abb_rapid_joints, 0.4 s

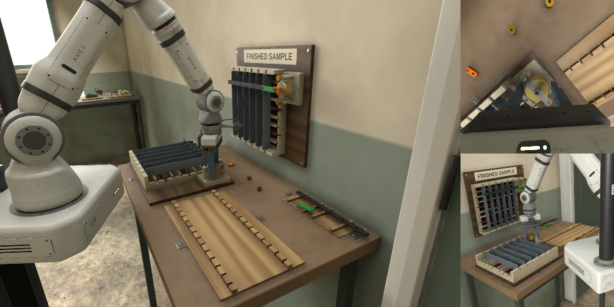R joints -34 32 117 0 30 44, 446 261 52, 0 0 -100, -17 -99 0, 57. Torso joints 518. Base. Camera 493 -622 423, 1 94 -34, 100 -2 -3
MoveAbsJ [-34.1,32.2,117.3,-0.3,30.3,44.2], vmax, fine, tool0;
g_MoveTo 56.8;
Set_torso [518.4];
Set_base [0.0,0.0,0.0];

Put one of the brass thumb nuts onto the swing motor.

MoveAbsJ [-34.0,30.5,117.0,-0.3,32.4,44.0], vmax, fine, tool0;
Set_base [0.2,0.0,0.0];
